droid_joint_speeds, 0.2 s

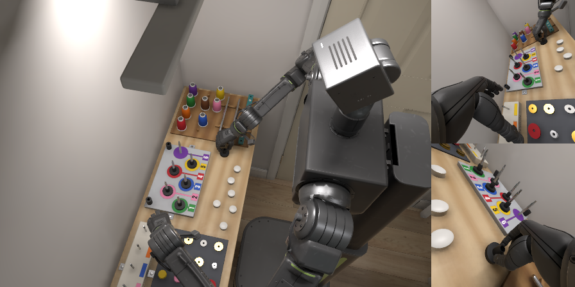R joints 1 60 -50 111 9 -34 48, 361 -242 23, 0 0 -100, 94 35 0, 5, tips 12 26 104, 13 51 105, 5 37 61, -9 34 53, -18 33 48. L joints 18 47 -26 115 63 -69 -19, 452 188 196, 0 0 -100, -57 82 0, 81, tips 13 10 103, 18 -89 104, 3 -89 105, -11 -90 102, -24 -88 86. Torso joints 819. Base. Camera 236 504 1201, 12 -54 -83, -98 -21 0

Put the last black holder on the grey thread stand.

[0.12, 0.16, 0.02, 0.28, 0.22, -0.20, -0.04, 1.00, 0.003, 0.000, 0.001, 0.001, -0.001, 0.001, 0.000, 0.001, -0.011, 0.000, 0.000, -0.005, 0.002, 0.000, -0.008, 0.00, 0.00, 0.00, 0.00, 0.00, 0.00, 0.00, 0.00, 0.000, 0.000, 0.000, 0.000, 0.000, 0.000, 0.000, 0.000, 0.000, 0.000, 0.000, 0.000, 0.000, 0.000, 0.000, 0.000, 0.000, 0.000, 0.00]
